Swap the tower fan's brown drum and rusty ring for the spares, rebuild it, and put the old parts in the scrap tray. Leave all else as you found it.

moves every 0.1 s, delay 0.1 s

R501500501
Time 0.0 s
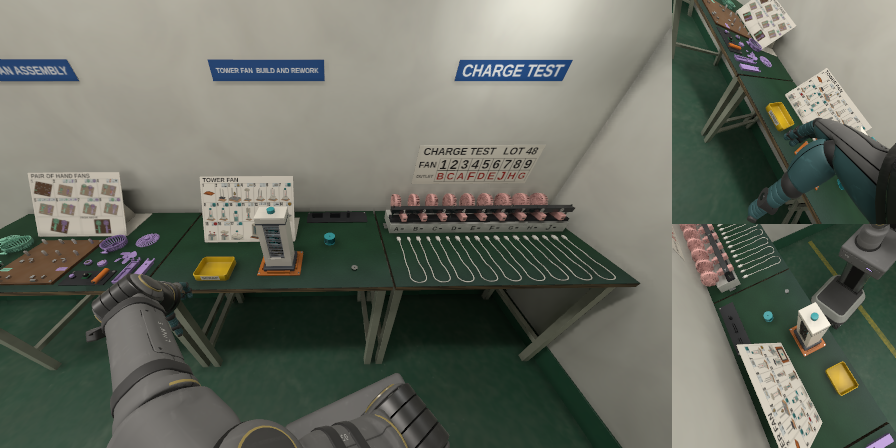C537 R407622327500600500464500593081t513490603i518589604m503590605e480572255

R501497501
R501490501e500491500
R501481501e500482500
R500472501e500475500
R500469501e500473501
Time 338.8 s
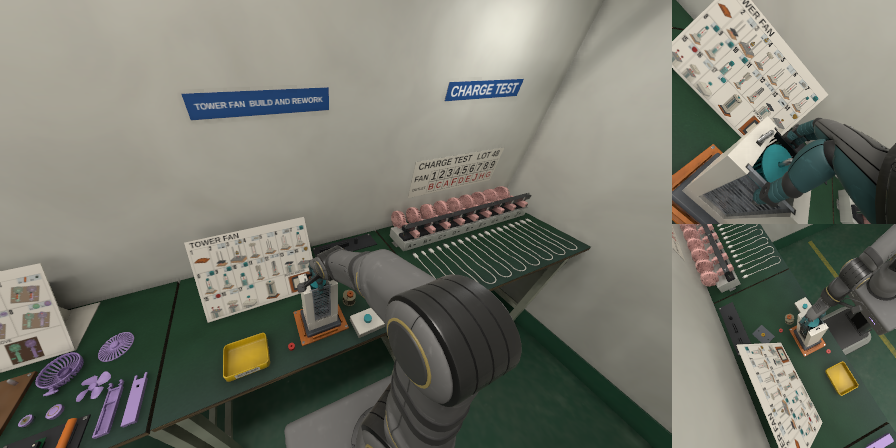C537 R483639365500600503464497593060t514500605i520572606m506572606e523551280

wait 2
Rt500529498i499484498m499484497
Rt500510501i499495500m500495500
Rt500499500i500501500m500501500
Rt500499500i500501500m500501500
Rt500499500i500502500m500501500
Rt500499500i500502500m500502500
Rt499495499i500506500m500506499
Rt499493498i500509500m500511499
R500500501m499508500
Rt499498500
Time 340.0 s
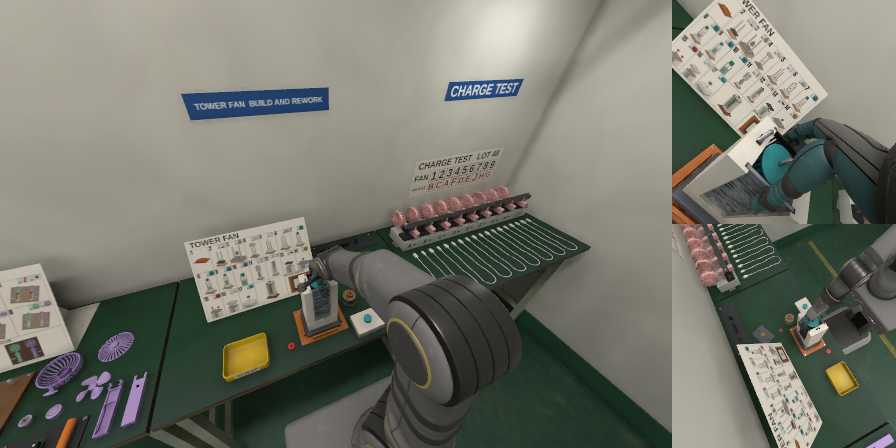C537 R484639365500600503464497593078t513492604i520583606m506583605e523551280

Rt499501501
Rt500503501
Rt500503501
Rt500502500
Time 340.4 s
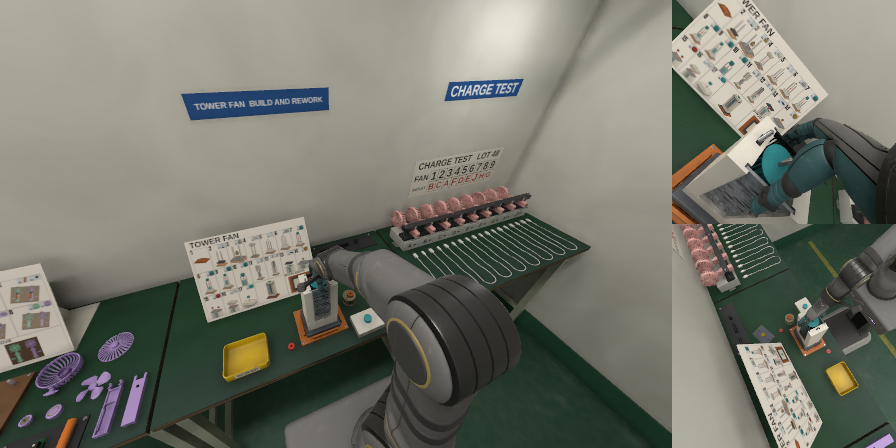C537 R483639365500600503464497593077t513494605i520584606m505584606e523551280

hold
hold
hold
hold
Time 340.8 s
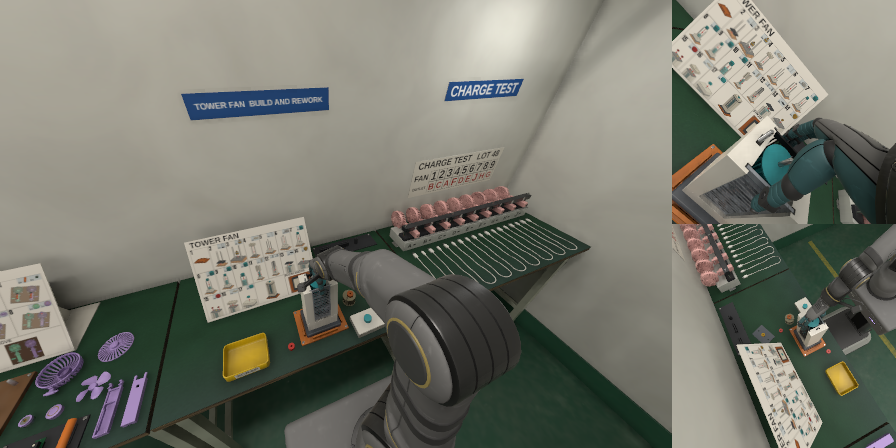C537 R483639365500600503464497593076t513495604i520584606m505584606e523551280

hold
hold
R501500501
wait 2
R500500501
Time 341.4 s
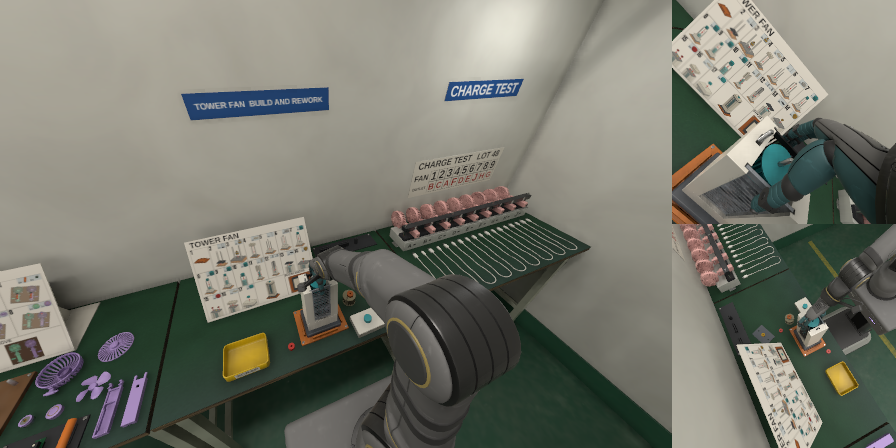C537 R484639365500600503464497593076t513495604i520584606m505584606e523551280

hold
R500493501t500495499i500505499m500506500
R501480501i500506499
R501469504
R502464509500499500500
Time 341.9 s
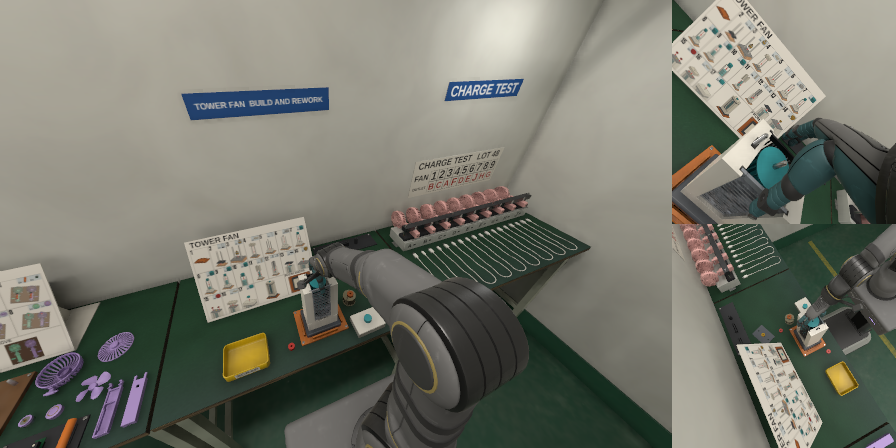C537 R484634365500600503464497593081t513490603i520588605m505589606e525551278

R504467522499496499500t500499500
R507475539499493500500
R508489553499490500500
R509505560500489500500
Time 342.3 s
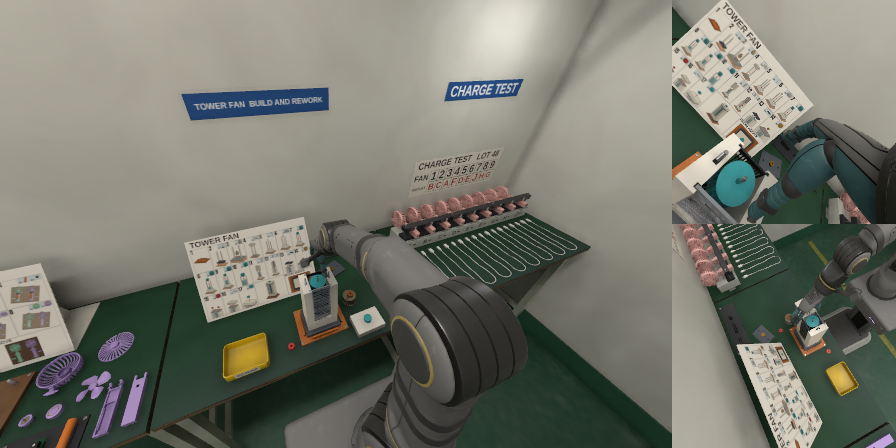C537 R485625376500600501457499590081t512489603i520588605m505590606e521552283

R509521560500489500500e462518554
R509534556500490500500e469524558
R508544551500491500500
R508550546501492501500
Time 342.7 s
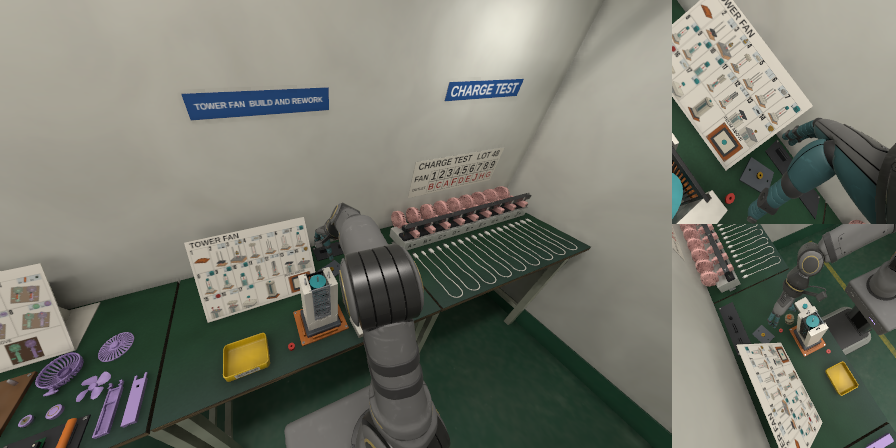C537 R488634396501600500446500584081t512489603i520588605m505590606e509559302

R507554542501493501500
R507556539500493501500
R507558537500493500500
R507559535500494500500
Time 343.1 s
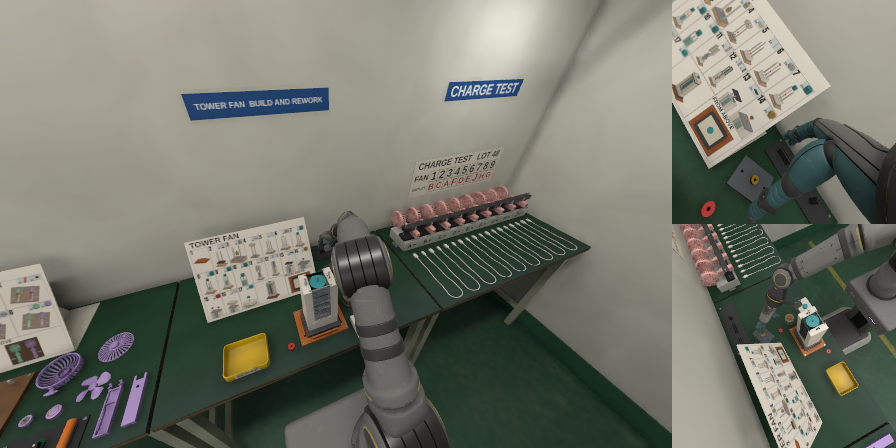C537 R490653410500600500439500579081t512489603i520588605m505590606e508573320

R506559533500494500500
R505559531500494501500
R505555525
R504545517
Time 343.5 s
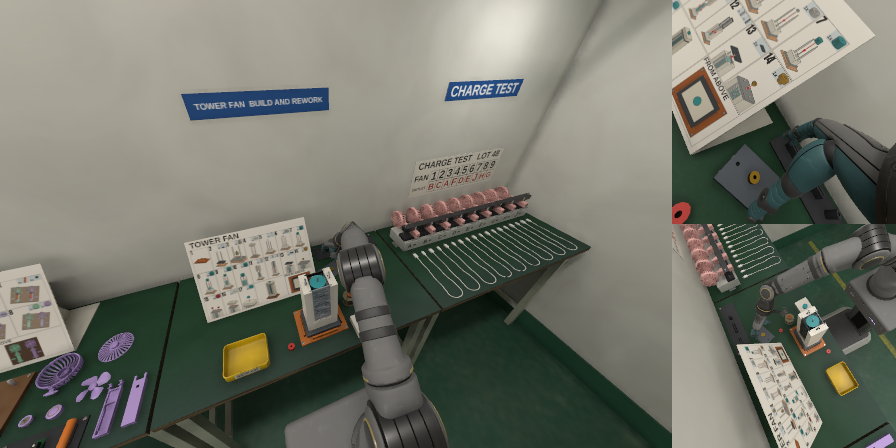C537 R492673420500600499433501574081t512489603i520588605m505590606e511592333

R502531509501499500500
R501517504
hold
R501502500
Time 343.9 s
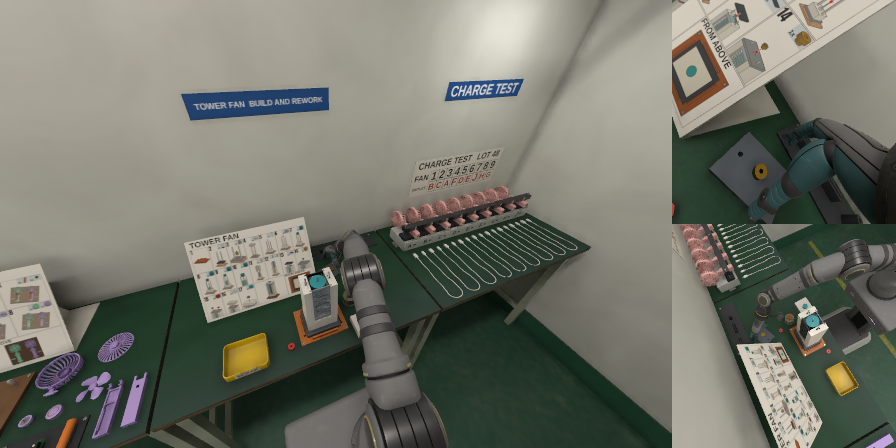C537 R493681423500600500432500574081t512489603i520588605m505590606e512599336

hold
hold
R500500500
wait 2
R500508499500501500500
R500517499500502500500
